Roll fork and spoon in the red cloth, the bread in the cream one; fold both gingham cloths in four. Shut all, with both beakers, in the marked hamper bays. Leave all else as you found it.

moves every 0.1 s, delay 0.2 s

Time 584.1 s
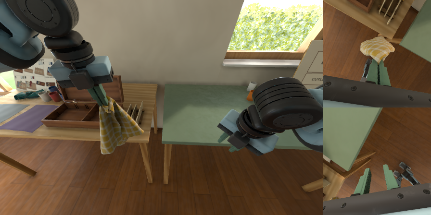C539 R554586306502597524567517428030e627547273 L457553320500599515598496521002e388524286 E503539

B500487500
B500488500
B500490500
B500492500
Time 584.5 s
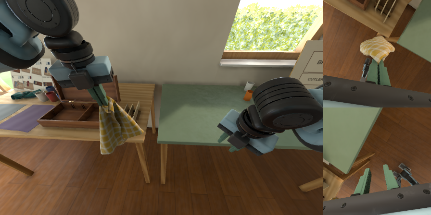C539 R554586306502597524567517428030e627547273 L457553320500599515598496521002e388524286 E503539

B500494500
B500496500
B500497500
hold
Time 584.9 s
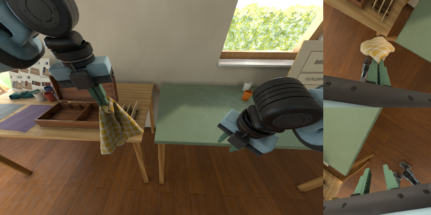C539 R554586306502597524567517428030e627547273 L457553320500599515598496521002e388524286 E503539

B501498500
B502495500
B503491500
B504487500
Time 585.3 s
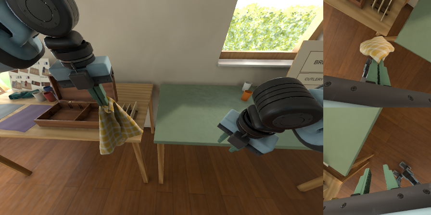C539 R554586306502597524567517428030e627547273 L457553320500599515598496521002e388524286 E503539

B505483500
B506479501
B508475501
B509472500
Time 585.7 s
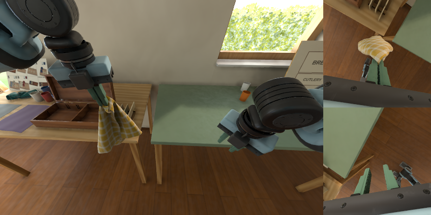C539 R555586306502597524567517428030e627547273 L457553320501599515598496521002e388524286 E503539

B509469500
B510467500
B511466500
B511464500
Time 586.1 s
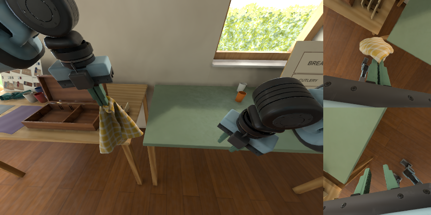C539 R555586306502597524567517428030e627547272 L457553320501599515598496521002e388524286 E503539

B511462501
B512462501
B512462500
B511462500
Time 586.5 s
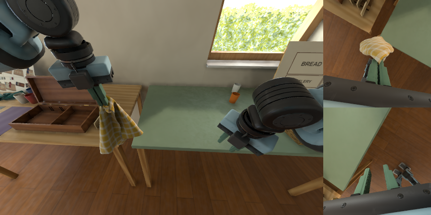C539 R554586306502597524567517428030e627547272 L457553320501599515598496521002e388524286 E503539

B511463500
B511464500
B511466500
B510469501
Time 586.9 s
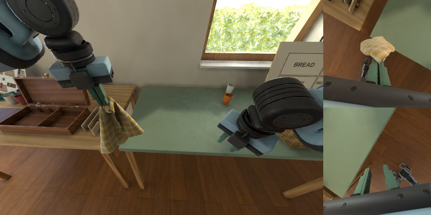C539 R554586306502597524567517428030e627547273 L457553320500599515598496521002e388524286 E503539

B509471501
B508474500
B507477500
B505481500
